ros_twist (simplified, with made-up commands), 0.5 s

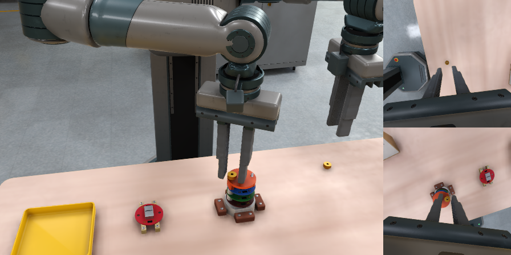R 648 47 92, 0 0 -100, -42 -91 0, 26. L 542 286 114, 0 0 -100, 99 10 0, 30. Camera 1161 -69 532, -83 7 -55, 8 100 0

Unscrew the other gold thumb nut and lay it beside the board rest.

right_twist: {linear: {x: 0.000, y: 0.001, z: -0.001}, angular: {x: -0.01, y: -0.01, z: -2.03}}
right_gripper: {position: 0.026}
left_twist: {linear: {x: 0.000, y: 0.000, z: 0.000}, angular: {x: 0.00, y: 0.00, z: 0.00}}
left_gripper: {position: 0.030}
